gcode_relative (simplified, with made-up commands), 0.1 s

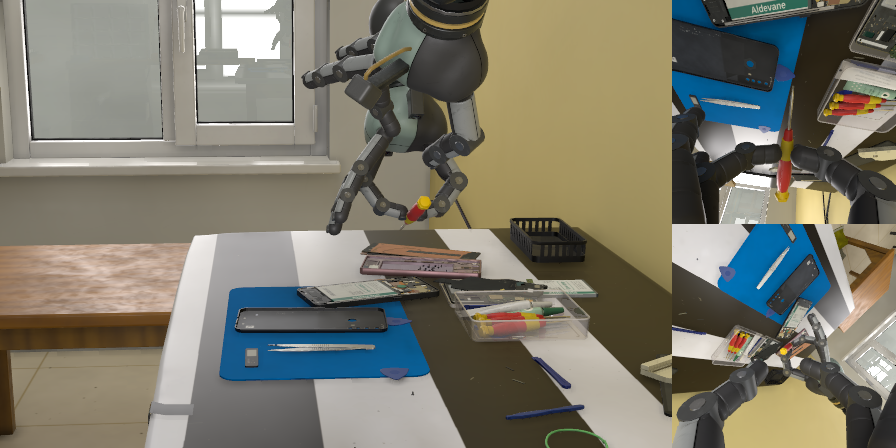R 426 -191 931, -6 67 -74, -72 48 50, 29, tips 0 -24 145, 23 103 129, 0 23 146, -23 103 129. L 447 -22 819, -1 -48 -88, 99 10 -6, 6, tips 0 15 129, 23 -79 145, 0 -9 131, -23 -80 144. Base. Camera 307 -1061 1051, 6 97 -22, 100 -6 0

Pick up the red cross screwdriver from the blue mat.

T1 G91 G1 X2.4 Y9.9 Z1.9 A0.5 B2.8 C-3.0 S29.4
T2 G91 G1 X0.6 Y7.7 Z4.8 A-2.9 B-1.0 C-0.8 S0.0
